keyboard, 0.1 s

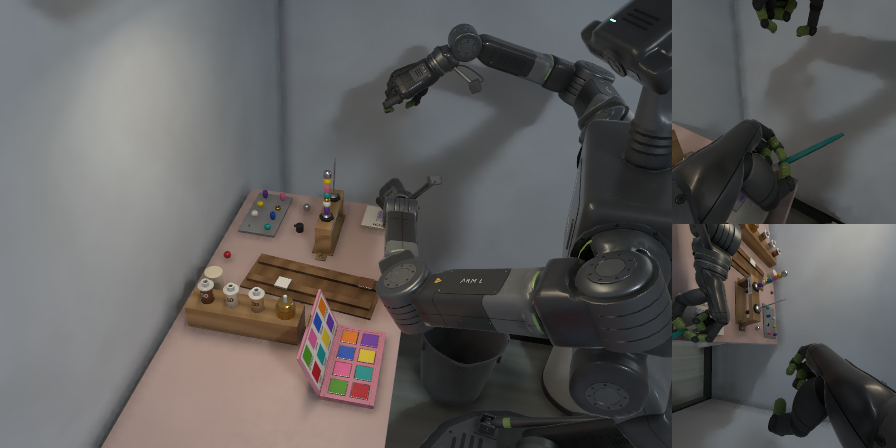R 170 602 1270, -27 87 42, -85 0 -53, 23, tips 16 21 106, 17 73 107, 6 44 74, -10 40 66, -22 39 60. L 209 793 1152, 49 69 53, 51 26 -82, 0, tips 18 -36 106, 19 -54 107, 7 -45 62, -10 -43 56, -22 -42 51. Base. Camera 824, 2 60 80, 100 -3 0

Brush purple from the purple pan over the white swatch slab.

-
